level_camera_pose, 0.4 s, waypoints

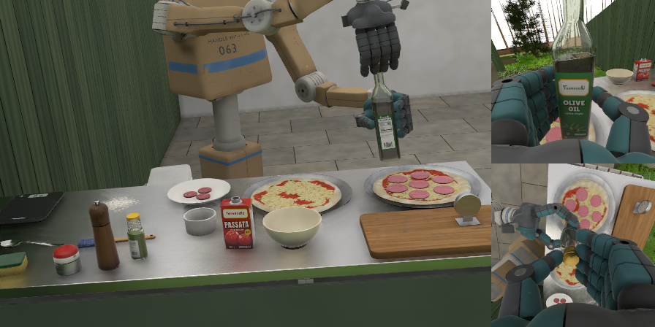R 342 368 1760, 12 99 -3, 9 -4 -99, 21, tips 0 -31 180, 43 15 184, 14 16 184, -14 15 184, -43 15 184. L 367 547 1771, -12 -1 -99, -98 12 12, 55, tips 0 45 180, 43 -36 184, 14 -36 184, -14 -36 184, -43 -36 184. Camera 741, -3 34 94, 100 10 0
R585592690512599497509496401021t500500500i500500500m500500500r500500500l500500500 L592637693488499401402512512055t500500500i500500500m500500500r500500500l500500500

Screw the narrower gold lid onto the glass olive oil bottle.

R585592690512599497484499401006t500523492i500489496m500488496r500489496l500489496 L592636693488499401402513512041t500473494i500513497m500513497r500513497l500516495
